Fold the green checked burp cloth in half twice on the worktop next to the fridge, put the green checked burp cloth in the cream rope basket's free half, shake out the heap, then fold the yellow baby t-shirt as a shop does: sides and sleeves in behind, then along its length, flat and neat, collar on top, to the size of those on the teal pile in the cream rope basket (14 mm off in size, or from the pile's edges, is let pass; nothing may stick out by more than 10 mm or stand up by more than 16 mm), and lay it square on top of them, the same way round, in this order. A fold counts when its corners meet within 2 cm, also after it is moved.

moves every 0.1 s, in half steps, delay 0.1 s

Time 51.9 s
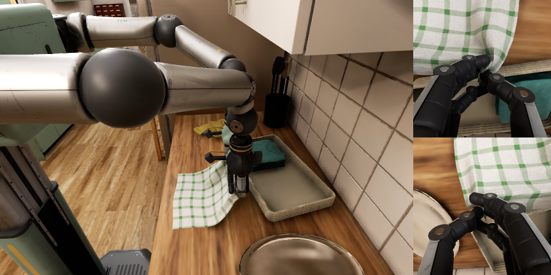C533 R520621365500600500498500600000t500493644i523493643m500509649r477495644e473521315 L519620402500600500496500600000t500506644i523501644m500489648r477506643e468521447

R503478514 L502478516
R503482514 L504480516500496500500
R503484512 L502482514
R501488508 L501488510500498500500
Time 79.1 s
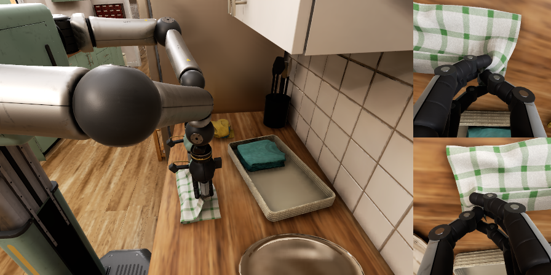C533 R492632371500600500482500598000t500493644i523493643m500509649r477495644e472525309 L486629407500600500476500597000t500505644i523502644m500488648r477506643e462526467

R479474496 L477474496
R477474494 L477474496
R475476493498500498500 L475476495
R473476493 L473476495
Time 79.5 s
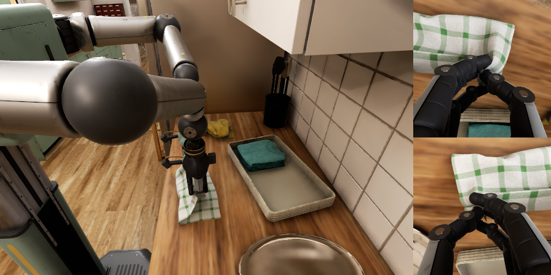C533 R488626370500600500482500598000t500493644i523493643m500509649r477495644e472522306 L482624406500600500476500597000t500505644i523502644m500488648r477506643e461523469

R471476495500500500500 L471476495
R469478493 L469476495
R467482492 L467480495
R467484492 L467482494e503462492
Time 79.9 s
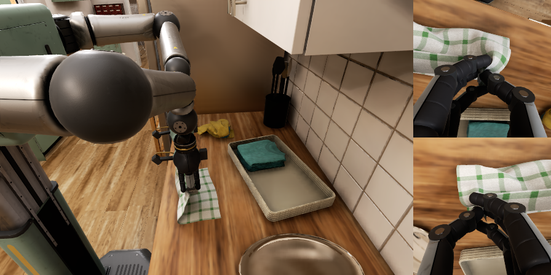C533 R482622369501600500482500598000t500493644i523493643m500509649r477495644e472519303 L476619405500600500476500597000t500505644i523502644m500488648r477506643e461521470

R467486494 L467486494e504460485
R467490494 L467490494e502488496
R467494494 L465494494500498500500e500504500
R467498494 L465498496e502500496
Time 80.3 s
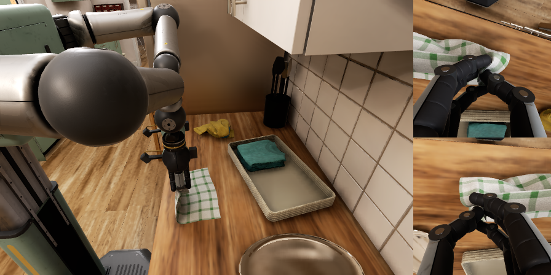C533 R475619367501600500482500598000t500493644i523493643m500509649r477495644e471518301 L469617403500600500476500597000t500505644i523502644m500488648r477506643e461516469

R465502494 L465500496e502502498
R463504492e500488500 L465502494
R463504492e501474506 L463504494
R465502492e500480504 L463502494
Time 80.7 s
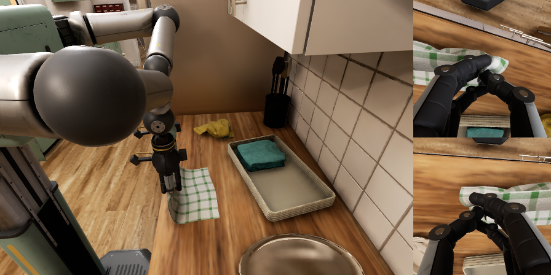C533 R468620366501600500482500598000t500493644i523493643m500509649r477495644e471518300 L462618402500600500475500597000t500505644i523502644m500488648r477506643e462516469

R465506492 L465504494
R469506493 L467506494
R471508493 L471510495
R473514495 L473514495
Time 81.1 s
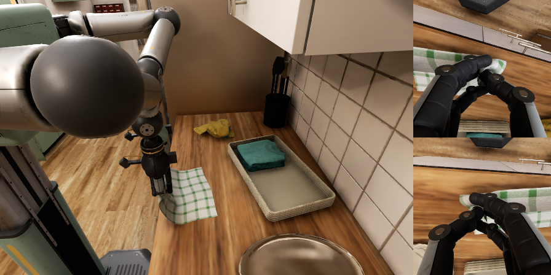C533 R462621365501600500482500598000t500493644i523493643m500509649r477495644e471516300 L455619401500600500475500597000t500505644i523503644m500488648r477506643e462518467

R473518495 L473516495
R475522495 L474520497
R477522496 L477522496
R482520498 L482520498
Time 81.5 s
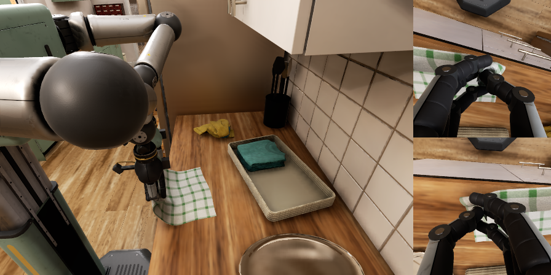C533 R456626364500600500482500598000t500493644i523493643m500509649r477495644e471519301 L450623400500600500475500597000t500505643i523504644m500488648r477506643e463521465

R486516498 L486516498
R492512497 L490512499
R494506497 L494506499
R496502498
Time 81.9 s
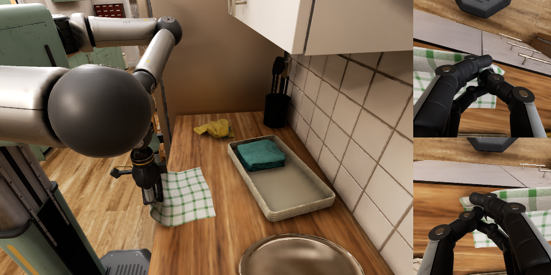C533 R454629364500600500482500598000t500493644i523493643m500509649r477495644e471523301 L448627400500600500475500597000t500505643i523504643m500488648r477506643e464525463

hold
hold
R498500500 L498502500
R498504500 L498506500
R498506498 L498512500
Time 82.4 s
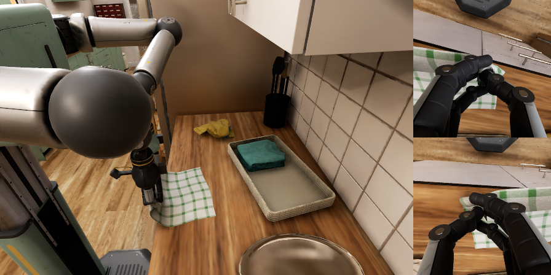C533 R454630364500600500482500598000t500493644i523493643m500509649r477495644e471523301 L448627400500600500475500597000t500505643i523504643m500488648r477506643e464525463

R500506500498498500500 L498514500500498500500
R502508500 L500518500
R502510502500498500500 L502520502500498500500
R504510502500496500500 L502518502500498500500
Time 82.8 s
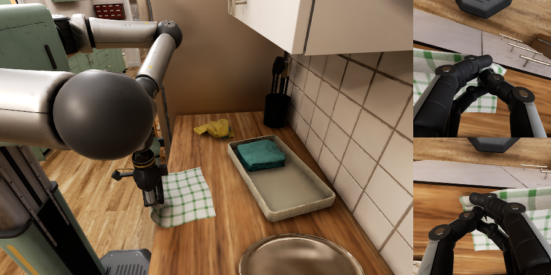C533 R454632364500600499481501598000t500493644i523493643m500509649r477495644e471524302 L448631400500600500474500597000t500505643i523504643m500488648r477506643e463528463

R508508501500496500500 L502516502500496500500
R508506503500496500500 L504512502
R508504503 L504508502500498500500
R510500503500498500500 L506504501500498500500
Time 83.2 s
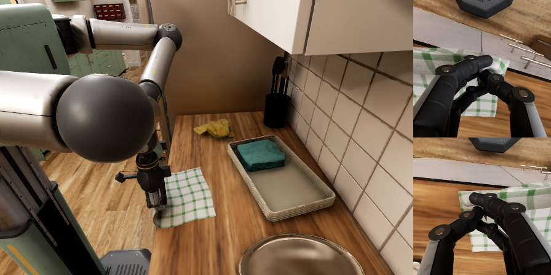C533 R457634364500600499478501598000t500494644i523493643m500509649r477495644e471525302 L449635400500600500472500596000t500505643i523504643m500488648r477506643e463530464

R510498503 L506498503500498500500
R515494504 L508492503
R517490504 L510488503
R521488504 L514486502
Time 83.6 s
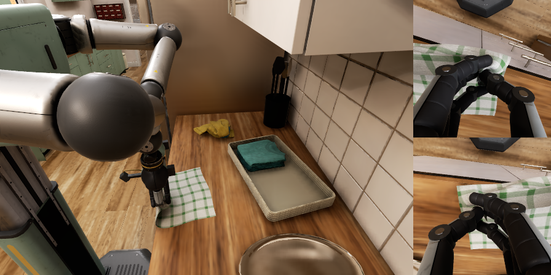C533 R460633365500600499478501597000t500494644i523493643m500509649r477495644e471525303 L451634401500600500471500596000t500505643i523504643m500488648r477506643e463530465

R523488506e502482502 L517484504
R525488505 L517484504e500478504
R525490505 L517486504e500480500
R525492505 L519490504
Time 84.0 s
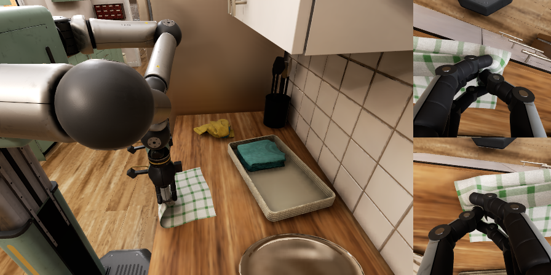C533 R465631366500600499478501597000t500494644i523493643m500509649r477495644e472522304 L455631402500600500471500596000t500505643i523504643m500488648r477506643e462527466

R521500504 L517498504
R521498506 L519496504
R521498506 L519496506
R523498506 L519498506
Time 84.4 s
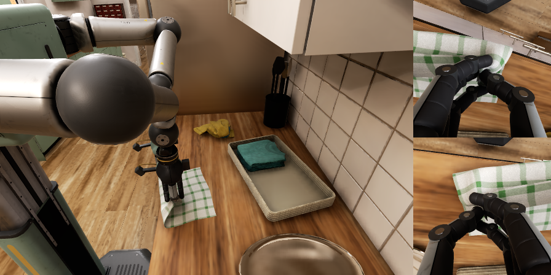C533 R470631368500600499478501597000t500494644i523493643m500509649r477495644e472521305 L460630403500600500471500596000t500505643i523504643m500488648r477506643e462525467

R521498506 L521498506
R521500506 L521498504
R521500504 L521498504
R521500504 L521498504
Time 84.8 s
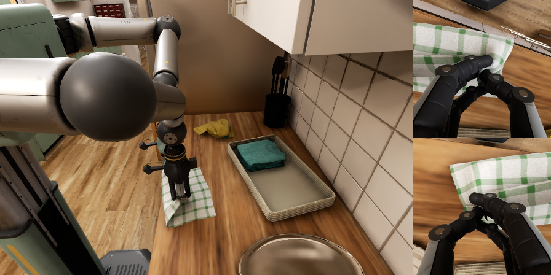C533 R476631369500600499478501597000t500494644i523493643m500509649r477495644e472521306 L465630404500600500471500596000t500505643i523504643m500488648r477506643e462525468

R519500504 L519498506
R519500504 L517500504
R519502504 L519500504
R517504504 L517504504
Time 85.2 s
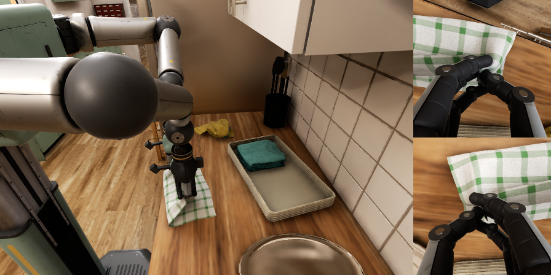C533 R480631370500600499478501597000t500494644i523493643m500509649r477495644e472521307 L469630405500600500471500596000t500505643i523504643m500488648r477506643e461524469

R516508502 L517506504
R514510502 L515510504
R515512504 L514514502
R515514504 L514516502
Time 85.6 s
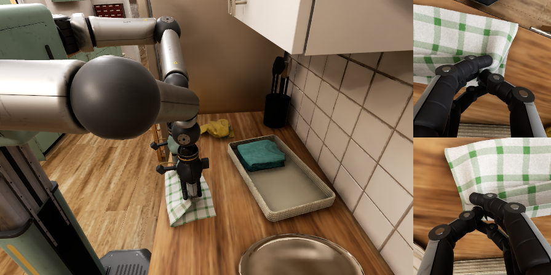C533 R484633371500600499478501597000t500494644i523493643m500509649r477495644e472522309 L473632406500600500471500596000t500505643i523504643m500488648r477506643e461525469

R514516502 L512516503
R512516501 L510516503
R510514501 L510514503e503504492
R508514503 L508514501
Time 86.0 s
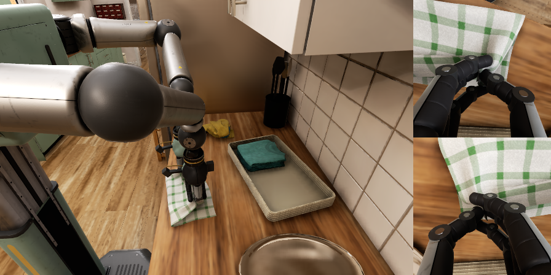C533 R487637372499600499478501597000t500494644i523493643m500509649r477495644e472525311 L476636407500600500471500596000t500505643i523504643m500488648r477506643e461527468

R510516501 L508514501
R508518501 L506516503
R508518501 L506516501
R506518501 L504516502
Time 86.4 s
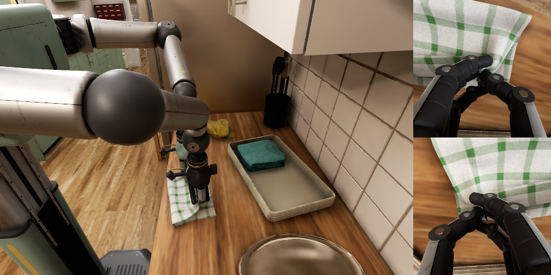C533 R490641372500600499478501597000t500494644i523493643m500509649r477495644e472527313 L479640408500600500471500596000t500505643i523504643m500488648r477506643e462529467

R504518502 L504514500
R504516500 L502512500
R502512500 L500510500
R500506500 L500506500
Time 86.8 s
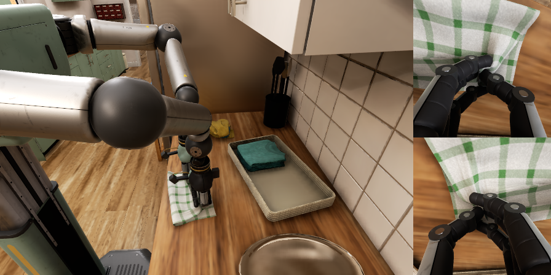C533 R491645373500600499478501597000t500494644i523493643m500509649r477495644e472530315 L480643408500600500471500596000t500505643i523504643m500488648r477506643e462531467

R500504498
L498500498
R498500498502500500500
hold
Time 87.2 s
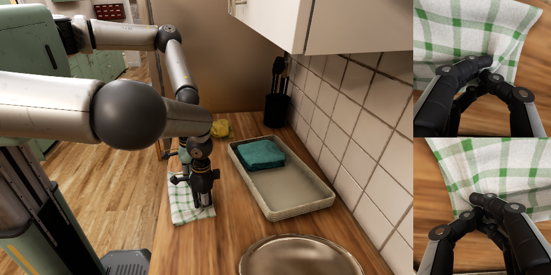C533 R492646373500600499478501597000t500494644i523493643m500509649r477495644e472531315 L480644408500600500471500596000t500505643i523504643m500488648r477506643e462532466

hold
R498498496t500507496i500504501m500488494r500503500 L498498502t500491495i500497500m500513495r500497501
R499500494t500494500i500517504m500501497r500516503 L499500506t500505499i500485503m500501498r500484504
R501500494t500480501i500531504m500514498r500524503 L499500506t500521501i500471503m500487498r500471504
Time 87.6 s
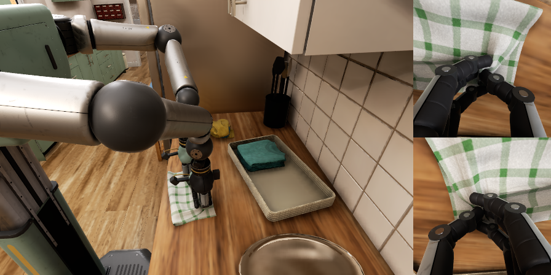C533 R492646372500600500478500597000t500493644i523494643m500509649r477496644e472531315 L480644408500600500471500596000t500505643i523503643m500488648r477504643e462532466

R501500494t500476502i500533503m500519498r500527503 L499500506t500526502i500476503m500483499r500468503
R499500494t500479501i500526500m500519499r500519501 L498498504t500524502i500479501m500483499r500477501
R499498494i500513499r500515500 L498498504t500514501i500487501m500490500
R499498494t500494500i500505500 L498498504i500492500m500496500
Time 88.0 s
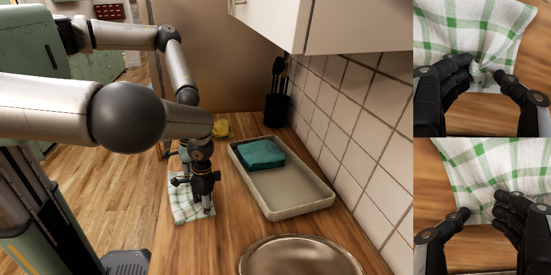C533 R492646371500600500478500597037t500472645i523527647m500526647r477523647e472531314 L480644409500600500471500596038t500528645i523476646m500472647r477473647e461532468

R500498496m500502500 L498500504t500502500
R500500496 L498500504
R499500494 L498498504
R499498494 L500498504
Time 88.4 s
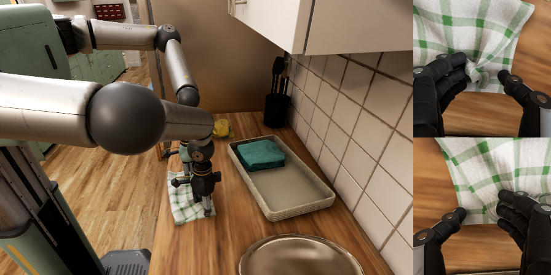C533 R493646370500600500478500597044t500469645i523530647m500530647r477529647e472531313 L480644411500600500471500596043t500531645i523470647m500470647r477471647e461532468

R500498496 L500498504
R502498496
L498498502
R499498494 L498500504
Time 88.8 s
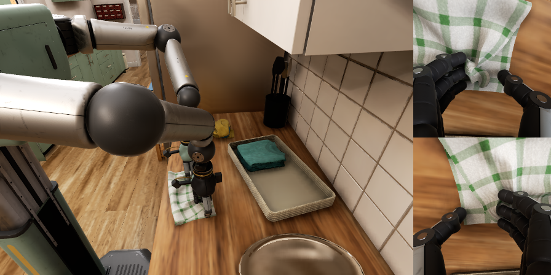C533 R493646369500600500478500598044t500469645i523530647m500530647r477529647e472531313 L481644411500600500471500596043t500531645i523470647m500470647r477470647e461531469

R499498494 L498500504
R500498496 L498498504
R500498496
R500496496 L500496502
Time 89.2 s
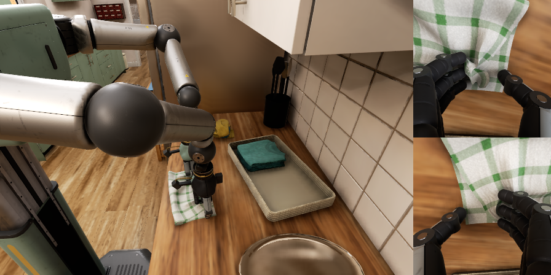C533 R493646369500600500478500597044t500469645i523530647m500530647r477529647e472531312 L481644412500600500471500596043t500531645i523470647m500470647r477470647e460531470

R500494496 L500494502
R500488498 L500488502
R500484498 L498484502
R500482496 L498482502
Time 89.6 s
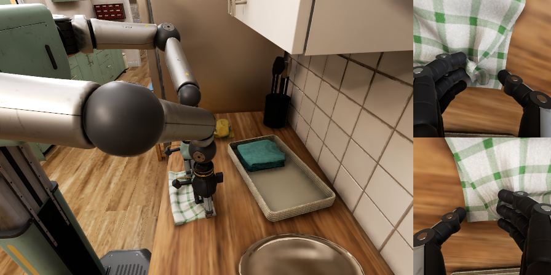C533 R494645368500600500478500597044t500469645i523530647m500530647r477529647e472530311 L481643413500600500471500596043t500531645i523470647m500470647r477470647e460531471

R500480496 L498480502
R498478498e502482502 L500476502e502480500
R498478498 L500478502
L500486500
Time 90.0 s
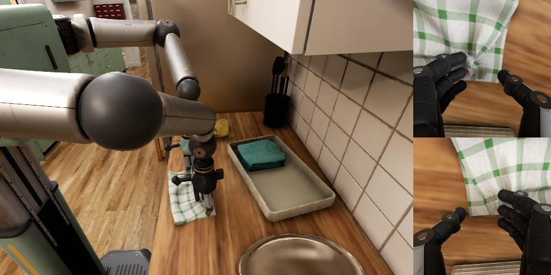C533 R494641368500600500478500597044t500469645i523530647m500530647r477529647e472527310 L482638414500600500471500596043t500531645i523470647m500470647r477470647e460528472

R498494498
R498498498
hold
hold
R498498502 L498498496498500498500
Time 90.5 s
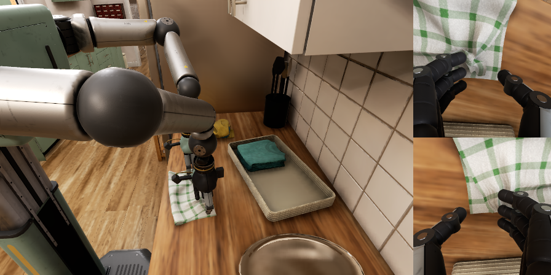C533 R494640368500600500478500597044t500469645i523530647m500530647r477529647e472526310 L482637414500600500471500596043t500531645i523470647m500470647r477470647e460526472

R499498506504500500500 L501498494
R499496512506500501500 L505496493494500499500
R502496516508500501500 L509496491492500497500
R503496524512500503500 L511496489489498495500
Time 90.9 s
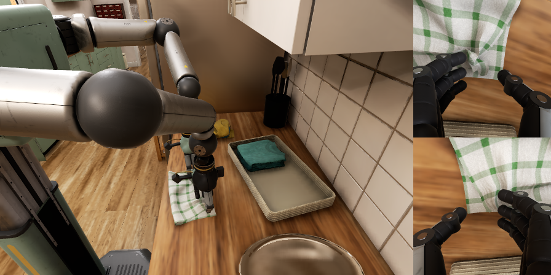C533 R495639369499600502478498597044t500469645i523530647m500530647r477529647e472526310 L483637413501600498471503596043t500531645i523470647m500470647r477470647e460526473

R503496526514500502500 L511496487485500496500
R503496524516498502500 L511496487483500496500
R501496524517498504500 L511496489483500494500
R500498520517500504500 L509496489483498494500
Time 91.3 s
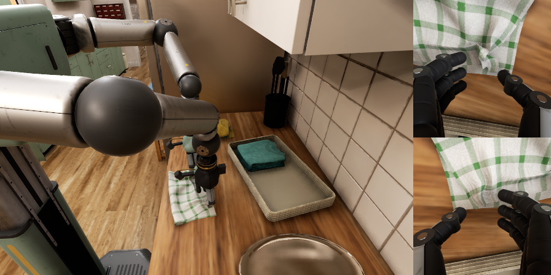C533 R496639375498599512477488597044t500469645i523530647m500530647r477529647e472528308 L486637410504599488471513595043t500531645i523470647m500470647r477470647e457528477

R502498516517500504500 L507496491483500496500
R501498512517500504500 L505498493483500496500
R501498508516500502500 L504498496483500494500
R500498504516500502500 L502500498485500496500
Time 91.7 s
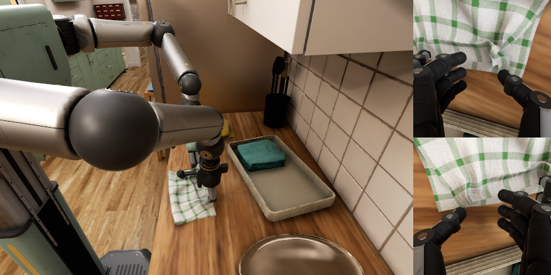C533 R496639379494597524478476594044t500469645i523530647m500530647r477529647e471531304 L488636408507597476472525592043t500531645i523470647m500470647r477470647e453530483

R498500500514500502500 L500502498489500495500
R498508498508500501500 L498510498494498497500
R498516500 L498516498
R498516500 L498516500
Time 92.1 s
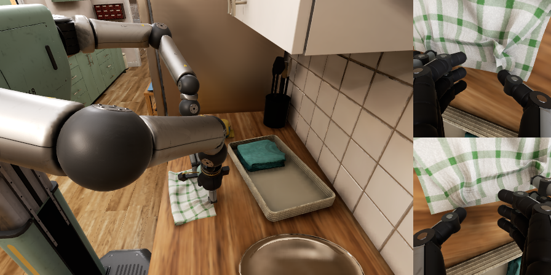C533 R497640380493594533478467592044t500469645i523530647m500530647r477529647e470533299 L488637408511594468472534590043t500531645i523470647m500470647r477470647e450532488

R498512498 L498510498
hold
R496500498
hold
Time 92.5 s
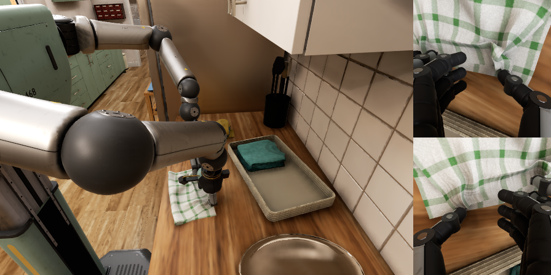C533 R497643380493594533478467592044t500469645i523530647m500530647r477529647e470535300 L488640408510594468472534590043t500531645i523470647m500470647r477470647e450534487

hold
hold
R500500500 L498502500
R498506500 L498506498
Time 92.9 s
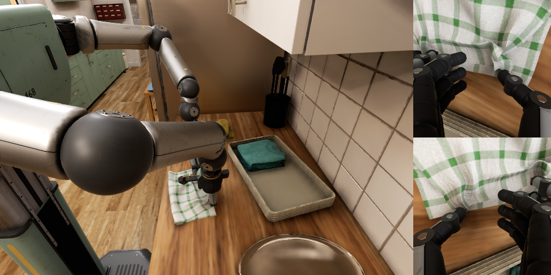C533 R496643380493594533478467592044t500469645i523530647m500530647r477529647e470535300 L488640408511594468472534590043t500531645i523470647m500470647r477470647e450534487

R498510500 L498508498
R498510498 L498508498
R498508498 L498508498
hold
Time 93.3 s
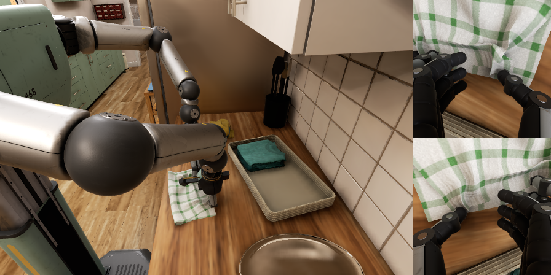C533 R497645380493594533478467592044t500469645i523530647m500530647r477529647e470536301 L489642408511594468472534590043t500531645i523470647m500470647r477470647e450535487

L498502498
Rt500499500
hold
L500500498
Rt500498500 L498500500
R497500494 L498500504t500501500
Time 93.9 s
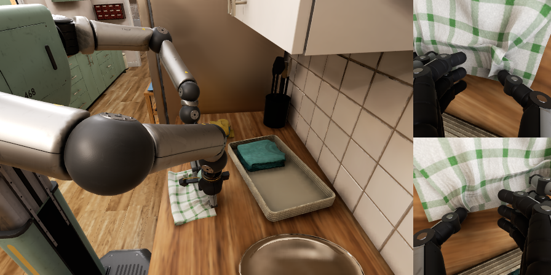C533 R497645380493594532478467592043t500470645i523530647m500530647r477529647e470537301 L489643408511594468472534590043t500531645i523470647m500470647r477470647e450535487

R499502490 L499500506
R499502488 L499502506
R499502488t500497501 L499502506t500502500
R499502488 L499502508
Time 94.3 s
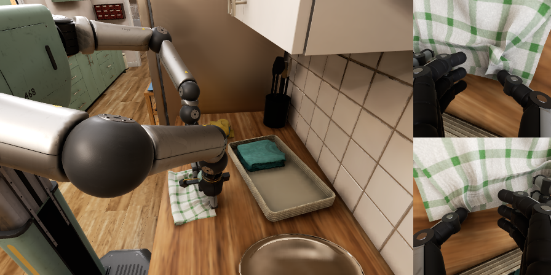C533 R497645379493594533478467592042t500470644i523530647m500530647r477529647e469537300 L489643409511594468472534590042t500530645i523470647m500470647r477470647e449535487

R499504488t500496501 L501502508t500503500
R499504488 L501502508t500504501
R500504486t500494502 L499502508t500505501
R500504486 L499502508
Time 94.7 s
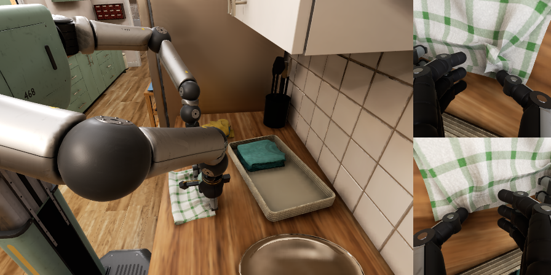C533 R497645377493594533478467592041t500471644i523530647m500530647r477529647e469537299 L489643410511594468472534590041t500529644i523470647m500470647r477470647e449535488

R500504486t500493502 L499502508t500506501
R500504486t500492502 L499502510
R500506486t500491502 L499504510t500507502
R500506486t500490502 L501504510
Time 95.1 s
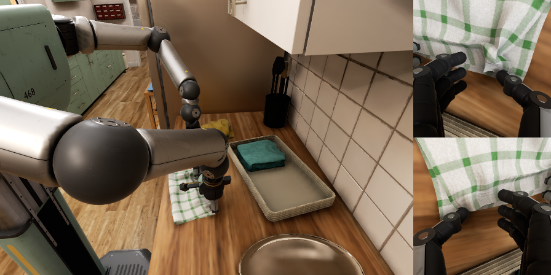C533 R498645375493594533478466592041t500472645i523530647m500530647r477529647e469536297 L489643412511594468472534590041t500529644i523470647m500470647r477470647e448535489

R500506484 L501504510t500508502
R500506484t500489502 L499504510t500509502
R500506484 L499504510t500510502
R500506484t500488501 L499504510
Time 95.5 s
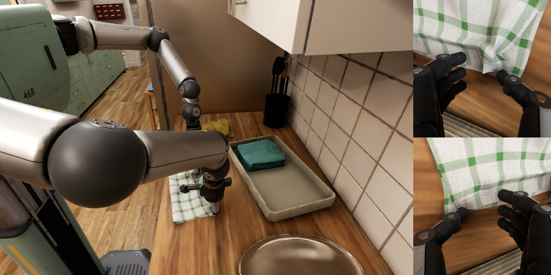C533 R498645373493594533478466592041t500472645i523530647m500530647r477529647e469536296 L489643414511594468472534590041t500529644i523470647m500470647r477470647e447535490

R500506484t500487501 L499504510t500510502
R500506484 L499506512t500511501
R498506486 L499506510
Rt500488502
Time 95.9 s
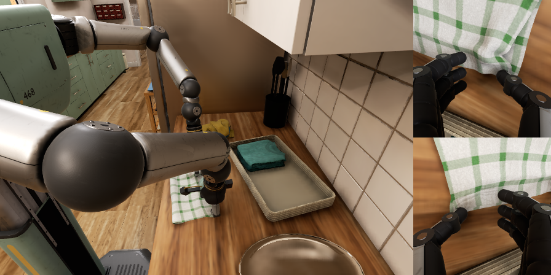C533 R498645371493594533478467592043t500470644i523530647m500530647r477529647e468536294 L490643415511594468472534590042t500529645i523470647m500470647r477470647e447535491

L496504504t500511502
R499504494
Lt500511502
L496504502
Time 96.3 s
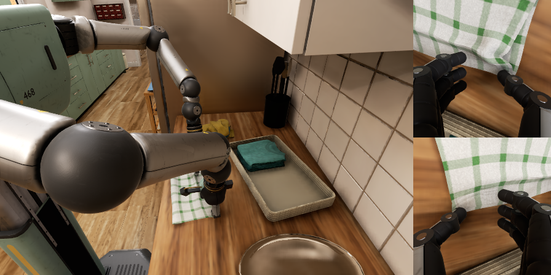C533 R498645371493594533478467592044t500468645i523530647m500530647r477529647e468536294 L490643416511594468472534590043t500531645i523470647m500470647r477470647e446535491

Rt500489501
hold
Lt500510501
R497502494t500499501i500498500m500498500r500498500 L496504502t500502500m500501500r500501500
R497498492t500503500 L496500502t500496499i500502499m500503499r500503499
R499488494502500502500t500501500m500499500r500499500 L496494502t500499500i500501500m500501500r500501500
R500474496t500502500m500499500r500499500 L498484500498502500500t500498500i500501500m500502500r500501500
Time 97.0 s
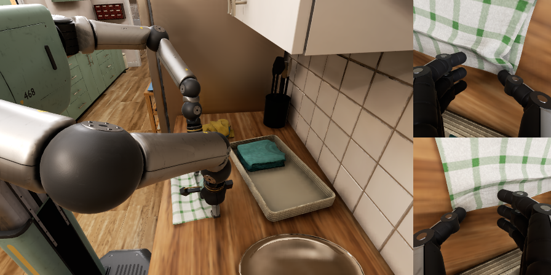C533 R498645370493594532478467592043t500469645i523529647m500529647r477528647e468536294 L490643416511594468472534590042t500531645i523471646m500471647r477471647e446534491

R498464498502496500500 L498476498t500492499i500504500m500504500r500504500
R496466498500490498500 L496472498t500499500i500499500m500501500r500500501
R496470498500482496500 L496470498502500500500i500500501r500499500
R498470498499474494500 L498472498504502498500i500499500r500498500
